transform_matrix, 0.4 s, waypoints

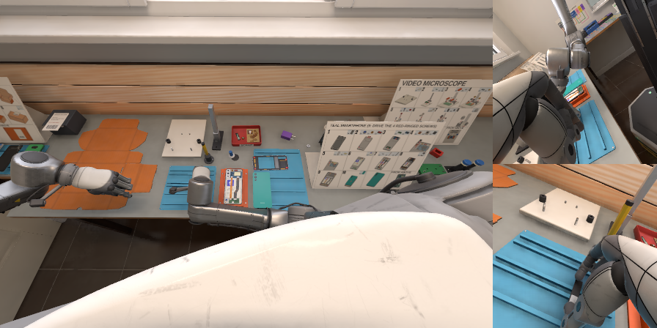R 489 87 15, 8 26 -96, 95 -32 -1, 21, tips 15 24 124, 17 76 124, 7 47 79, -11 44 70. L 450 299 154, -9 -29 -95, 30 90 -31, 0, tips 23 -48 87, 18 -52 135, 6 -47 80, -11 -44 71. Base. Head -18 60. Camera 118 -18 744, 47 -16 -87, -31 -95 0
right matrix: 0.310 0.947 0.081 0.489 0.910 -0.320 0.264 0.087 0.276 -0.008 -0.961 0.015; gripper: 0.021; thumb: 0.015 0.024 0.124; index: 0.017 0.076 0.124; middle: 0.007 0.047 0.079; ring: -0.011 0.044 0.070
left matrix: -0.951 0.296 -0.094 0.450 0.310 0.905 -0.291 0.299 -0.001 -0.306 -0.952 0.154; gripper: 0.000; thumb: 0.023 -0.048 0.087; index: 0.018 -0.052 0.135; middle: 0.006 -0.047 0.080; ring: -0.011 -0.044 0.071
base: 0.000 0.000 0.000
head: -0.315 1.046

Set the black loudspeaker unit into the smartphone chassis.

right matrix: 0.309 0.947 0.082 0.489 0.910 -0.320 0.265 0.087 0.277 -0.008 -0.961 0.011; gripper: 0.031; thumb: 0.014 0.018 0.123; index: 0.016 0.085 0.125; middle: 0.007 0.047 0.080; ring: -0.011 0.044 0.071
left matrix: -0.951 0.296 -0.094 0.450 0.310 0.905 -0.292 0.299 -0.001 -0.306 -0.952 0.154
head: -0.313 1.046
